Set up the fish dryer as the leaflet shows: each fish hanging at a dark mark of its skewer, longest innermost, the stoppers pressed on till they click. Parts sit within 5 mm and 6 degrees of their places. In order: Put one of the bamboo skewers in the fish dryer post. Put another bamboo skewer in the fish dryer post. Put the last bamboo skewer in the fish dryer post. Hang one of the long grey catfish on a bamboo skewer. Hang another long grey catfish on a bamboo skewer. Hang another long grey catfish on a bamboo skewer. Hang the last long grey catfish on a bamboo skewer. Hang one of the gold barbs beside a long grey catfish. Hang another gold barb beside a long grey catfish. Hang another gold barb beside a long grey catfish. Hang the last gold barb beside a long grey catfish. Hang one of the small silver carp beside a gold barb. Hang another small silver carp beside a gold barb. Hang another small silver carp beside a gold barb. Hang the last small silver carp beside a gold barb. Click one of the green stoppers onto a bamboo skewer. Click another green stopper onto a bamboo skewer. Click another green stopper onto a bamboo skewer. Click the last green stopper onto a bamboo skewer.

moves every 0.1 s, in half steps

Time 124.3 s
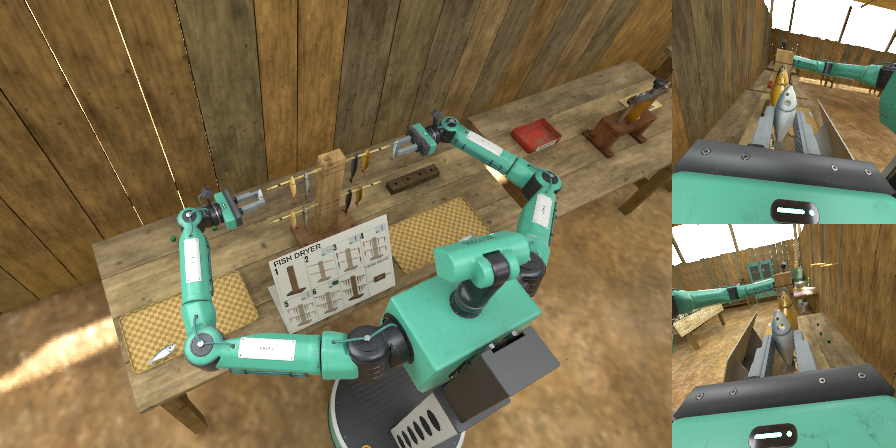C556 R565780512412501453453500588026e690785483 L461780456588500547547500412025e437785339

R472500496 L520500520
R477496482501500502500 L529496509502500499500
R472494478 L534496510
R462496478 L541498519
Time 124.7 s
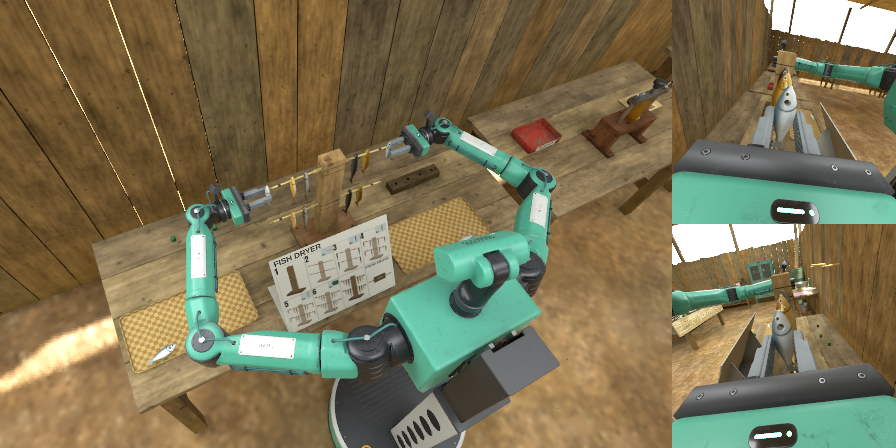C556 R559780509412501453453499588026e686786484 L467780459588499547547500412025e438786342

R456498477e472496513 L545498524e502498526
R462498478 L540496521
R473496483 L531494515
R487496489 L518498507
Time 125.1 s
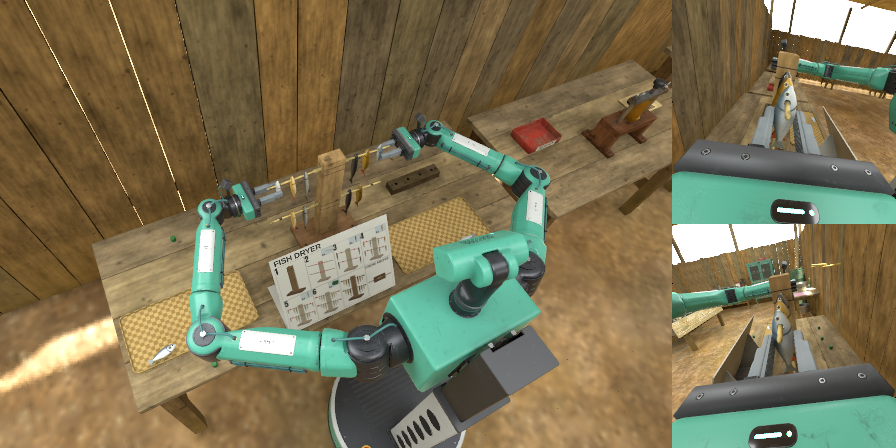C556 R551779505412501453453499588026e682785486 L474779463588499547547500412025e438786345

L508498501
R500498497
hold
R500498497500500500515 L500498497500500500515
hold
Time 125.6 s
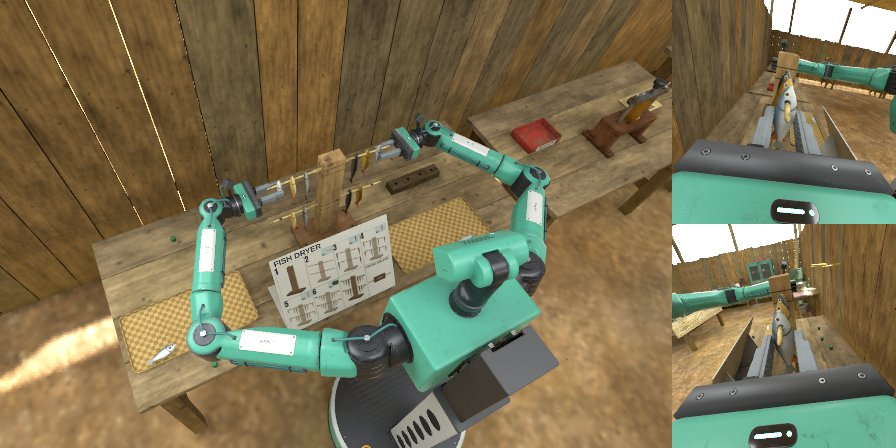C556 R551779505412501453453499588038e681785486 L474780464588499547547500412036e438786345

hold
hold
R506498501 L499498496
R524498510 L482498486
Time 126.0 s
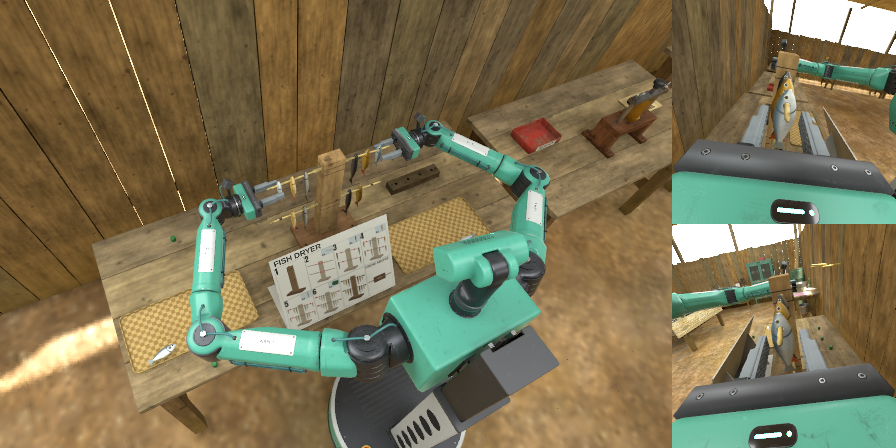C556 R551779505412501453453499588041e682785486 L474780463588499547547500412040e438786345

R543498518 L462498478
R553498525 L450498472
R556502526502500499500 L446502467500500503500
R559516514508500487500 L443518452491500511500
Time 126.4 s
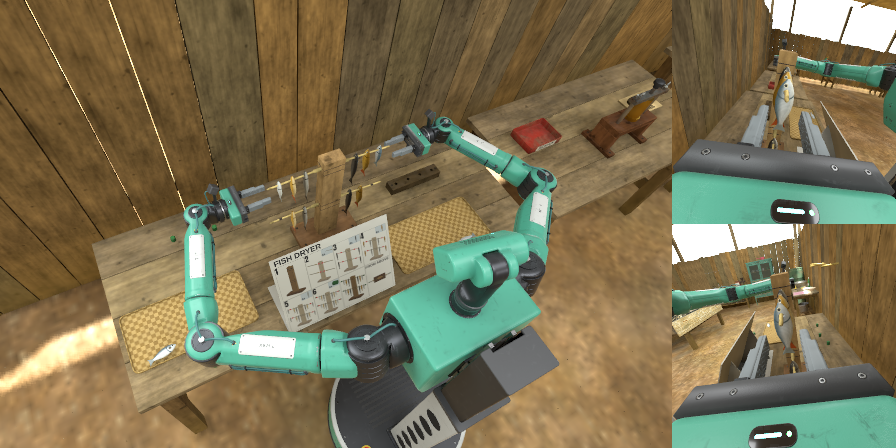C556 R562780511412502453453499588041e687785484 L463780457588501547547500412040e438786342

R560532498513500478500 L441538439484500522500e494474465
R566544489519500471500e543470481 L437552427480500530500
R571552485521498467503e545468477 L435558421478500531503
R574554483520498466500e547470476 L433562418476500532500e501488457
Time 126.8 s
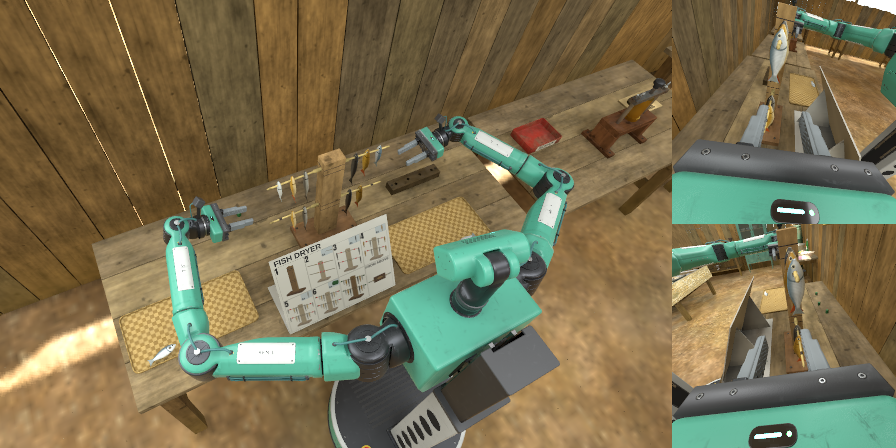C556 R576790509415527455452497588044e697779480 L450791442586525545548496412043e437780332

R575560480520498466500e547476473 L431566416476498532500e501496457
R575562480520498466500 L433568418476498532500e502492459
R574562476521498467500 L435564418478498534500
R576566472521498467500 L437566417478498534500
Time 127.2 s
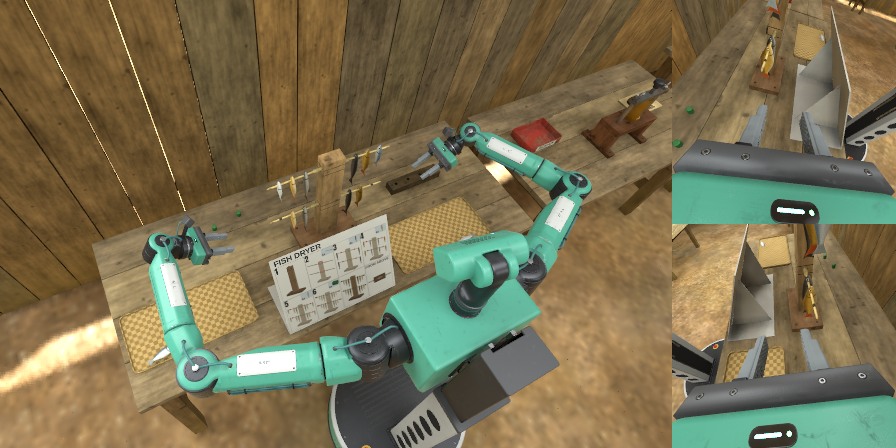C556 R589801505423549459451496587044e707775473 L437804427577548541550493414043e438778322

R578568471520498466500 L436566416478498534500
R578568471520498466500 L436568416476498532500
R576568469520498466500 L437568417476496532500
R575570467520498466500 L439570416478496534500
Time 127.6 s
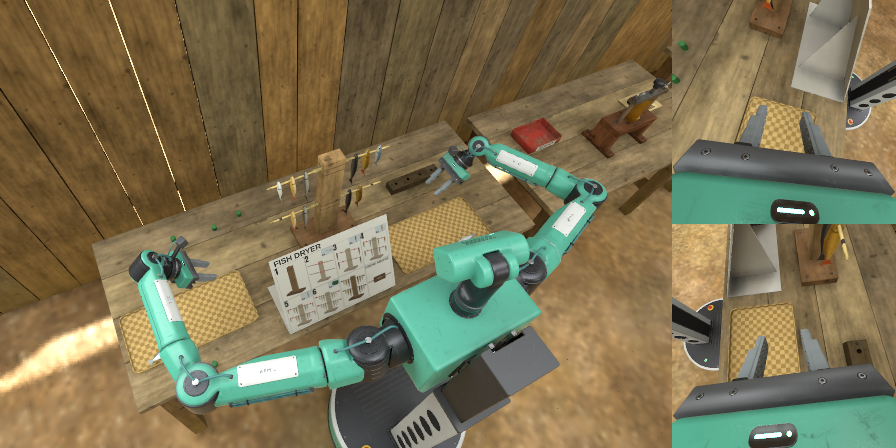C556 R607817499440574468449495586044e717774465 L422820408561573531554491417043e439777313

R576570465520498466500 L438566414480496534500
R577572463520498466500 L438566414479496533500
R577570463518498467500 L438568414479496533500
R577572463518498467500 L439568416478494534500
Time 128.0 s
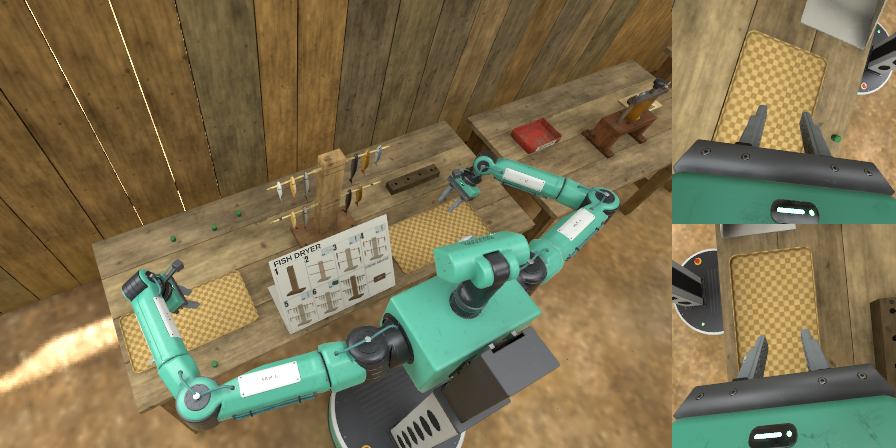C556 R623833491460589479446496584044e724774457 L409835390541589521559492419043e441776305

R577572463518496467500 L438566414479494535500
R578572461518496467500 L438564414480494534500
R578570461518498467500 L438564414480496534500
R579568462520498466500 L438564414480496534500
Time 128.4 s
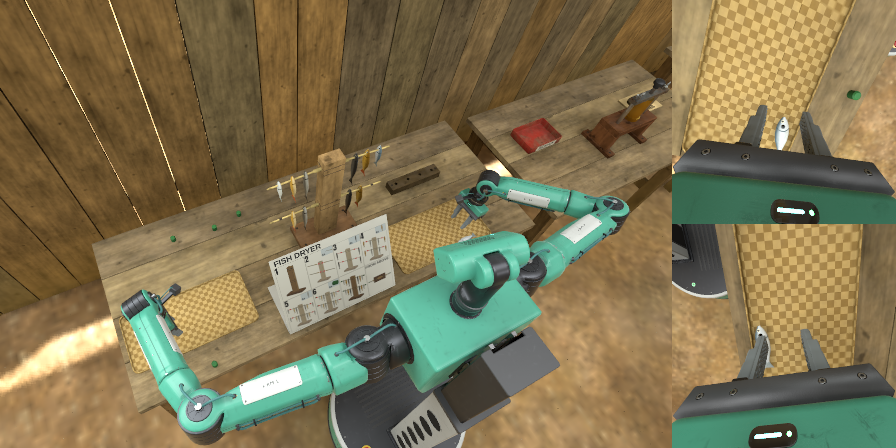C556 R637846485480597489444497583044e730774450 L398847374521597510563494422043e444775298

R576566465518498467500 L439560416483494535500
R559552472513498473500 L453546435487496527500
R539532482509498481500 L468530456490498517500
R521516492 L484514482494498509500
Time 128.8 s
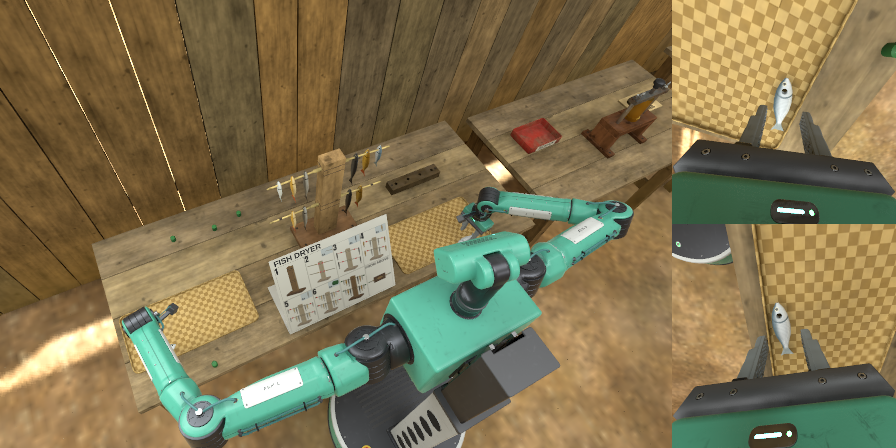C556 R649857479500600500442500582044e732775446 L387858360501600499566499425043e445775294

hold
L502496499501500502500
hold
hold
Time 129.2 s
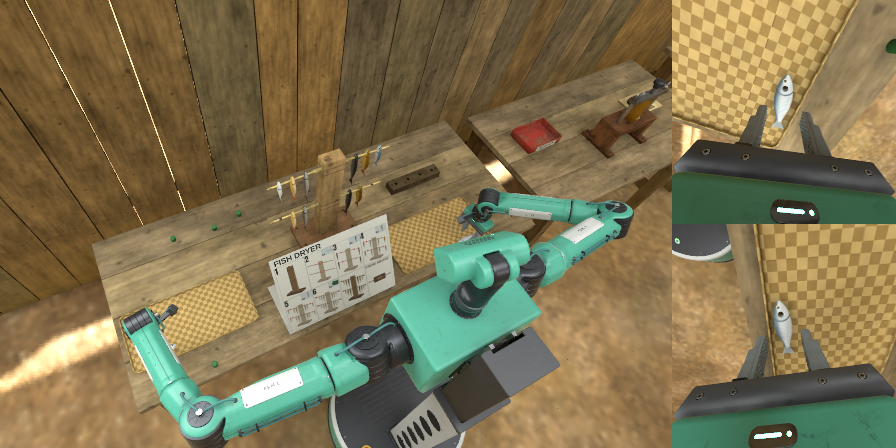C556 R650858479500600500442500582044e732774446 L387858360500600500566499425043e445775293

L503498500
hold
L503498500
L503498500
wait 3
R500518500500502500500 L500516503
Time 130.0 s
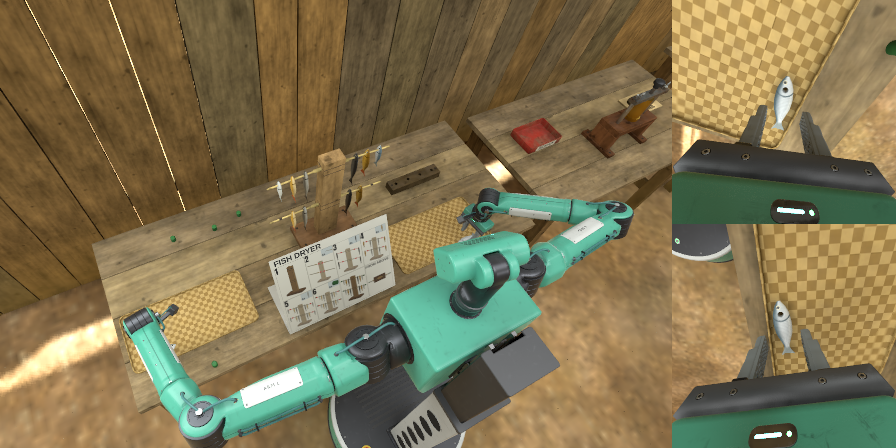C556 R650858479500600500442500582044e732775446 L387858360500600499566499425043e445775294

R498536501 L498534507
R498544501 L499542506499500498500
R500536500 L501534502
R503522498 L500522497
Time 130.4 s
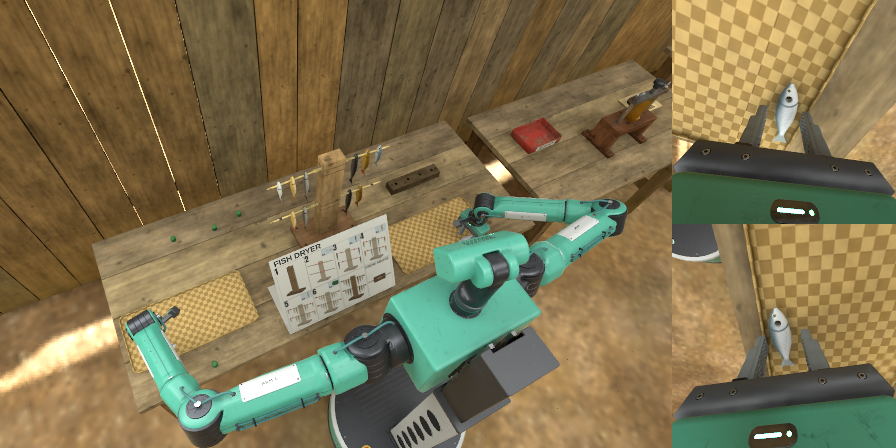C556 R649866479500600500443500582044e730776449 L386866361501600499566498425043e444777297

R502510499 L500508500
R492504513 L493502510
R484502526 L484498519
R483500527 L483498520
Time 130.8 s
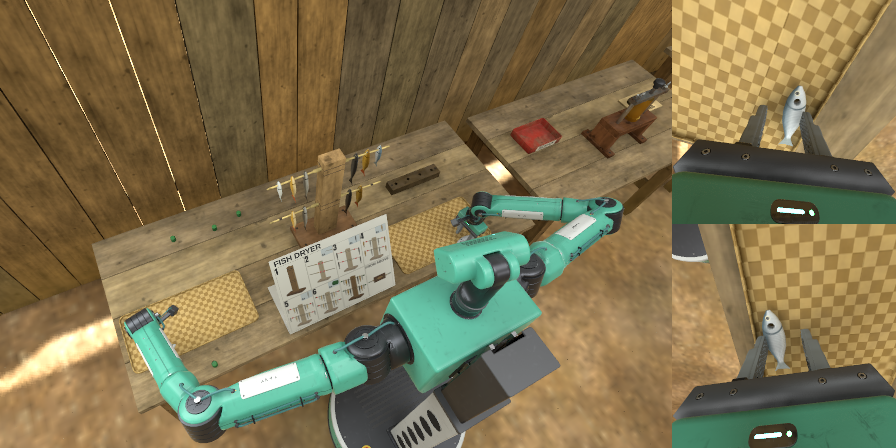C556 R648867481500600500443500582044e729777451 L384867363501600499566499425043e443778300

R489500518 L491498514
R502500499 L505500496
R513502483 L515500484
R513506483 L514504485
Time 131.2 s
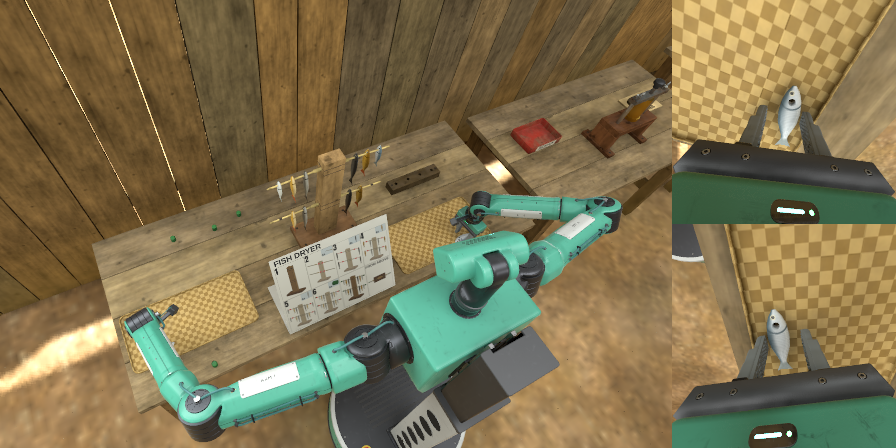C556 R647867482500600500443500582044e728777452 L385867363501600499566499425043e443778300

R507510492 L507508492
R502510499 L502508499
L500504500
L502500499
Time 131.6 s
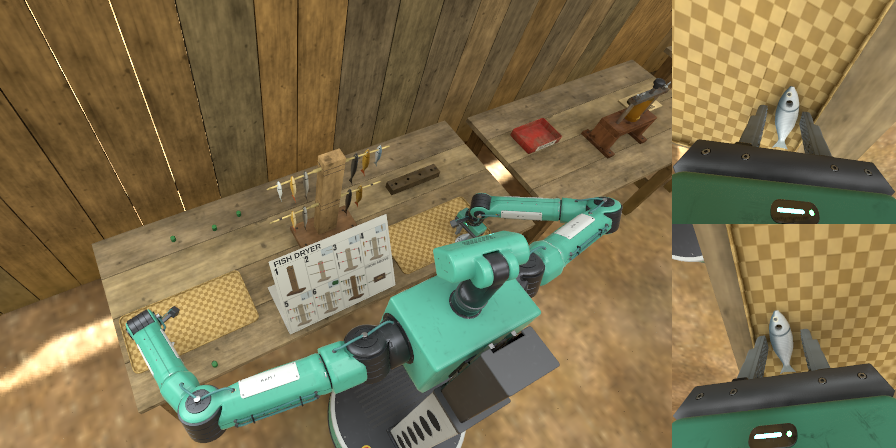C556 R648869481500600500443500582044e728778451 L385869363501600499566499425043e443778300

hold
R502500499
R502500499500500500479 L500498500500500500479
hold
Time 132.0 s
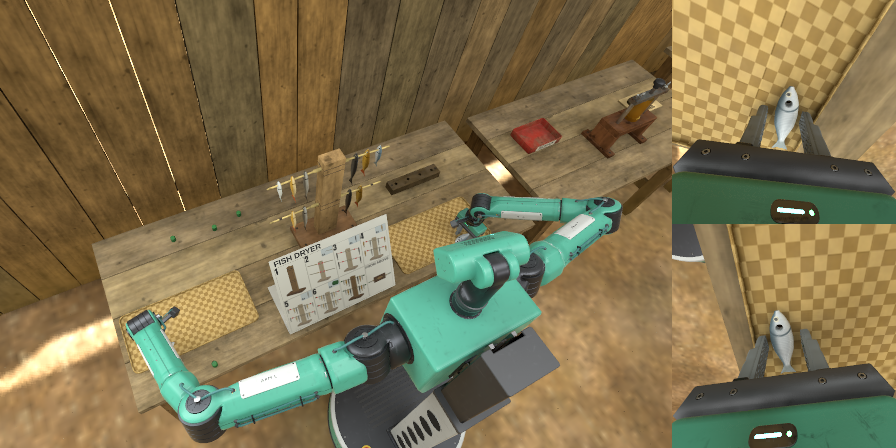C556 R648869481500600500443500582031e728778451 L385869363501600499566499425031e443779300

hold
hold
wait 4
L500496497
hold
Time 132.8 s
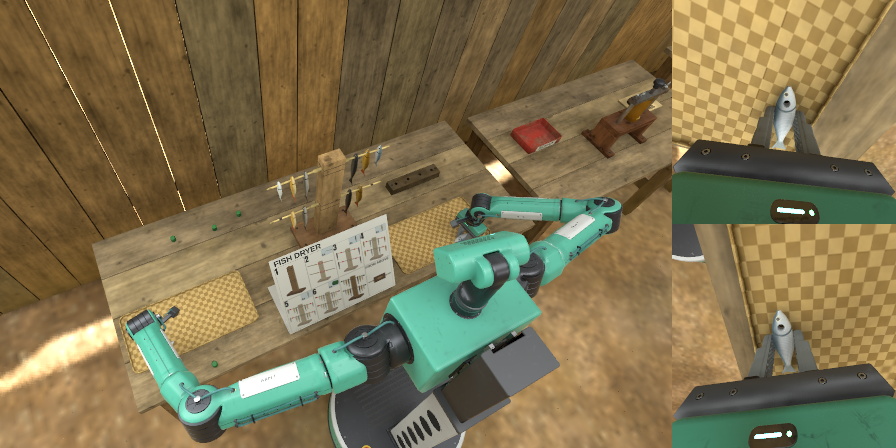C556 R648869481500600500443500582026e728778451 L385869362501600499566498425025e443779300

hold
hold
R502482499 L502482499
R502466499 L502464499
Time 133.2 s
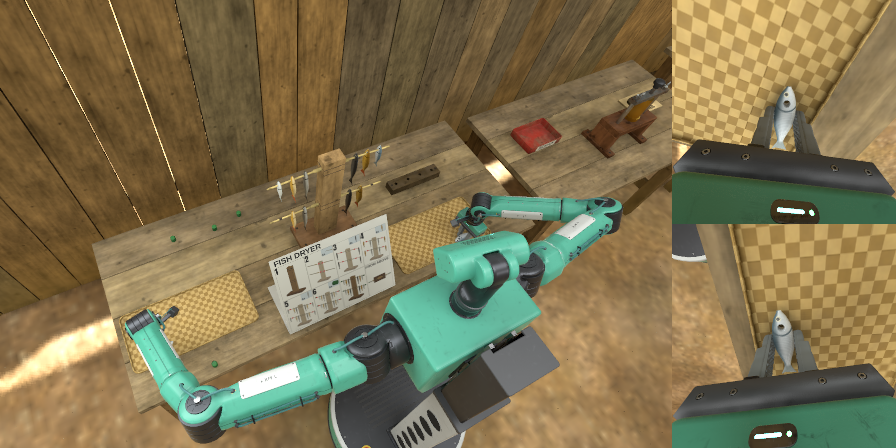C556 R648868481500600500443500582026e729777451 L385868362501600499566498425025e443778299

R502456499 L503454498
R499458498500500503500 L507456502502500499500
R485462503493502515500 L520456525508502487500
R472468506486502525500 L537456547514504475500
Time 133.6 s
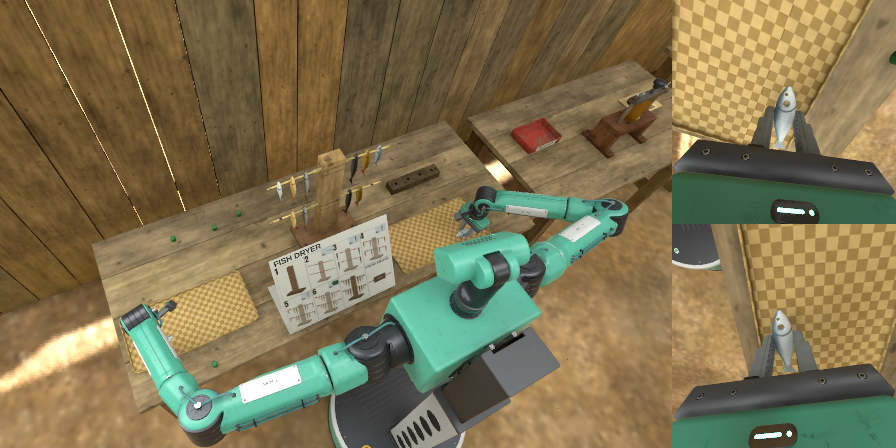C556 R646858482493600497444499583026e730776448 L387858366507600503565498424025e444777298

R461468511482502533500 L552456564518506467500e489500525
R455468513482504536500 L555458569518506464500e488500531
R449468515480504537500 L559460574521506465500
R445468516480502537500 L560462575521506465500
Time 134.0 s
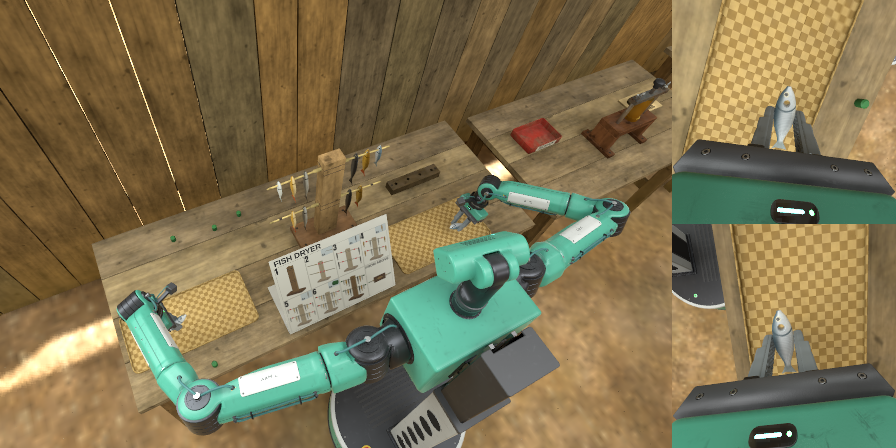C556 R635852485469594483446497584026e731775448 L398850380531594516561493421025e442777303

R441468518482502536500e484500526 L563464580521506465500
R438470520482502536500e481500531 L566466583521506465500
R434470521479502535500e474504536 L567468585522504466500
R432472522479502535500e471508538 L568470586522504466500
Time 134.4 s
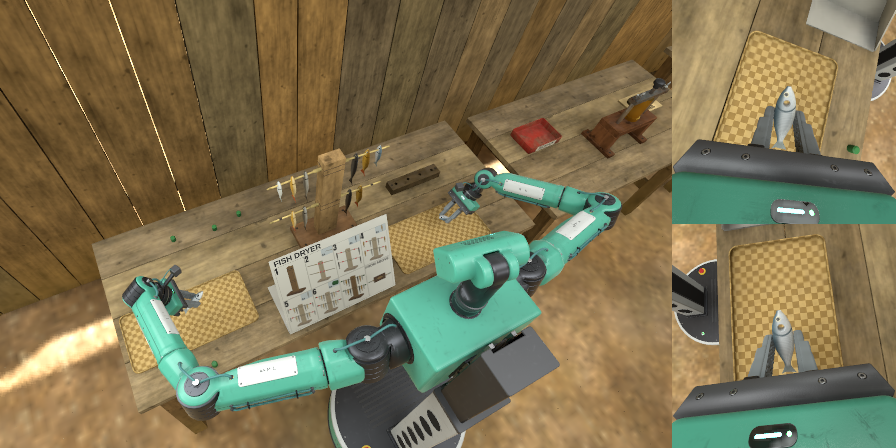C556 R622846489447580471448497585026e727776454 L412843398553580527556491418025e440779311

R429470525479504535500 L568468589522504466500
R426470524482502536500 L569470591524504465500
R423470527482502536500 L569472591524504465500
R423470527479502535500 L570474593522504466500
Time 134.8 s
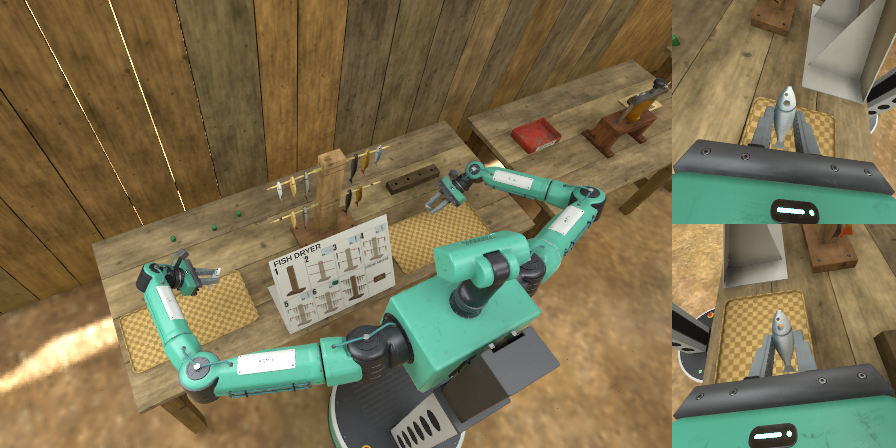C556 R606840495429559462450496587026e719779463 L425838417572559537551492414025e438783321

R421470528479502535500 L570474593522502466500
R420470529479502535500 L571474594525502467500e500532562
R418470530479502535500 L570474595525502467500e504532566
R419468532479502535500 L570472595524502468500
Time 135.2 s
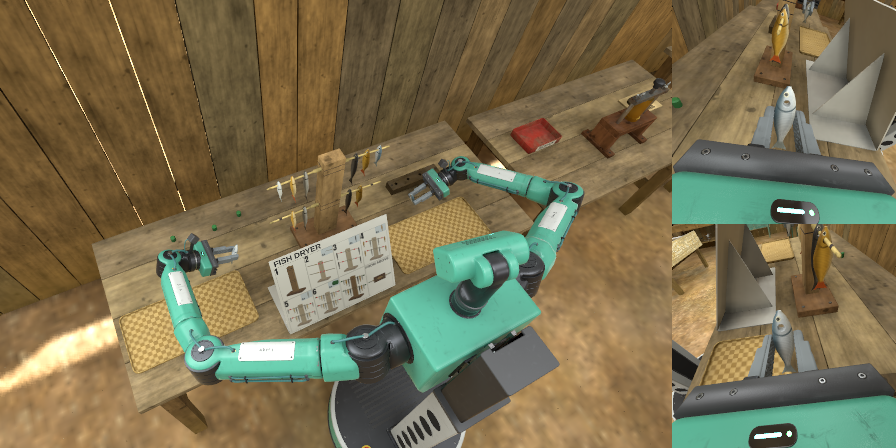C556 R589834501417533455452499588026e708786472 L440833438584533543548495412025e438790333

R419468532480502534500e431542541 L570474593522502466500
R421468531480502534500e428544537 L568474589524500468500
R425470530482502533500e428544533 L561476584525500470500
R436474524484500529500e432546525 L552478571520500473500
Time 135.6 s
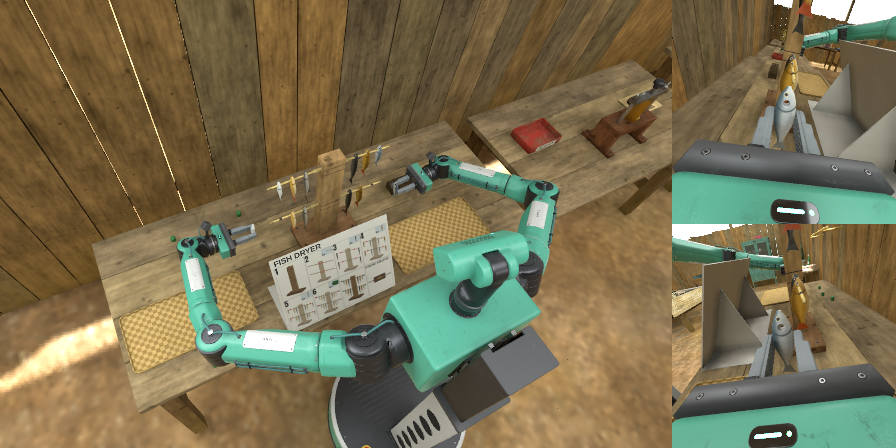C556 R573828508412506453453500588026e694795479 L453828456589506546546499411025e441799347

R462482516490500517500 L533484542513500483500
hold
R500496497498502501500
hold
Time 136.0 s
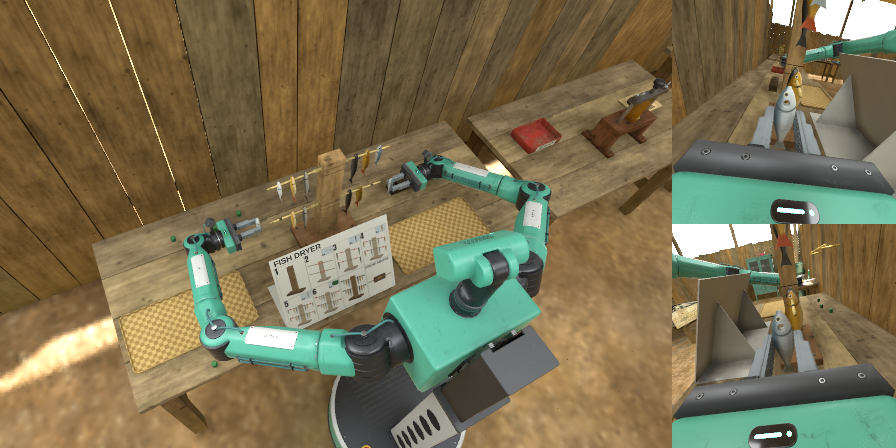C556 R569827509412500453453501588026e689798481 L455827460589500546546500411025e443802352

hold
hold
R502498499
R491498504503500500500 L513498491
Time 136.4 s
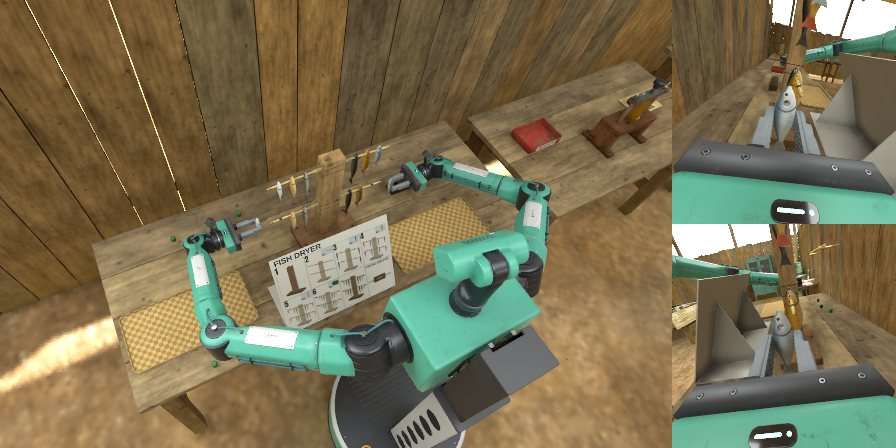C556 R569827509412500453453501588026e689798480 L455827460589500546546500411025e443802352

R472500516507500502500 L532502479504498502500
R462500516508498504500 L541504478507498502500
R467500502 L536502491
R475498489 L530498508
